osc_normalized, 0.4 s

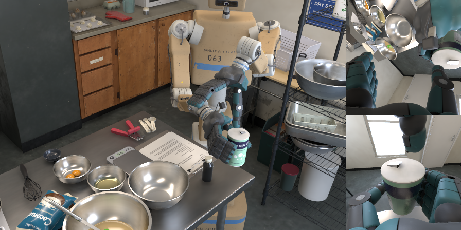R 761 -7 213, 76 58 -31, 61 -80 1, 73, tips 0 -52 180, 43 47 183, 14 47 183, -14 47 183, -43 47 183. L 764 -101 381, 48 -42 -77, -5 86 -50, 156, tips 0 97 180, 43 -93 183, 14 -93 183, -14 -93 183, -43 -93 183. Camera 1987 -273 1113, -85 1 -53, -1 100 3

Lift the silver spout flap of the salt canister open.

[0.000, 0.000, 0.000, 0.000, 0.000, 0.000, 0.25, 0.000, 0.000, 0.000, 0.000, 0.000, 0.000, 0.000, 0.000, 0.000, 0.000, 0.000, 0.000, 0.000, 0.000, 0.000, -0.011, -0.016, -0.053, 0.000, 0.000, 0.000, -1.00, 0.000, 0.000, 0.000, 0.000, 0.000, 0.000, 0.000, 0.000, 0.000, 0.000, 0.000, 0.000, 0.000, 0.000, 0.000]
